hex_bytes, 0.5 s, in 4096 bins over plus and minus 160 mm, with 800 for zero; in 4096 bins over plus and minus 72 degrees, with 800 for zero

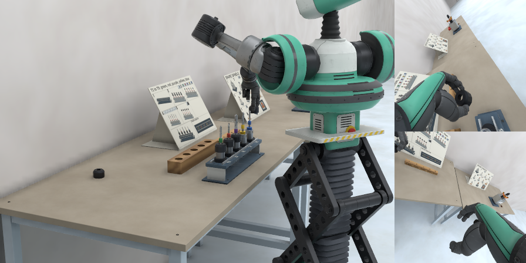R 667 412 2416, 0 100 -1, -54 0 84, 58, tips 15 10 124, 24 83 125, 6 83 125, -10 40 66, -22 40 59. L 241 478 2351, 1 100 0, -21 0 -98, 35, tips 15 -21 124, 24 -71 125, 6 -71 125, -10 -41 57, -22 -41 51. Base. Camera 1473, 0 24 97, 100 0 0

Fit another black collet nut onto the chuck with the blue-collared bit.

80080080080080080064280080080080080080080080080080080080080080080078FBA86E680880B659CA28008008008008008008008008008057F27F1800800800800800800
